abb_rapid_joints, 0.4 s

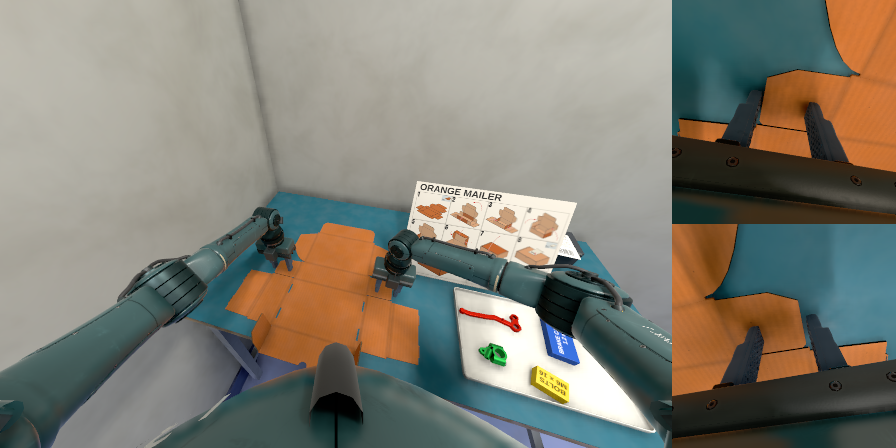R joints 56 29 -82 75 65 -71 62, 491 -156 14, 1 6 -100, -27 -96 -6, 45. L joints 55 10 -53 35 51 -76 2, 586 182 14, -1 -6 -100, -26 -96 6, 46. Torso joints 454. Base. Head 0 42. Camera 112 0 629, 74 0 -67, 0 -100 0
T_ROB_R: MoveAbsJ [55.6,29.5,-81.7,74.8,65.1,-71.1,61.8], vmax, fine, tool0;
T_ROB_R: g_MoveTo 45.3;
T_ROB_L: MoveAbsJ [55.1,10.4,-53.2,34.7,51.1,-76.5,1.8], vmax, fine, tool0;
T_ROB_L: g_MoveTo 45.5;
Set_torso [454.4];
Set_base [0.0,0.0,0.0];
Set_head [0.0,41.9];

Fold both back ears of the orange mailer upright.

T_ROB_R: MoveAbsJ [56.6,27.1,-82.4,73.5,64.2,-73.4,63.4], vmax, fine, tool0;
T_ROB_R: g_MoveTo 44.7;
T_ROB_L: MoveAbsJ [54.6,10.3,-54.6,37.7,49.0,-77.5,5.3], vmax, fine, tool0;
T_ROB_L: g_MoveTo 45.3;
Set_base [-0.1,0.0,0.0];
Set_head [0.2,41.9];
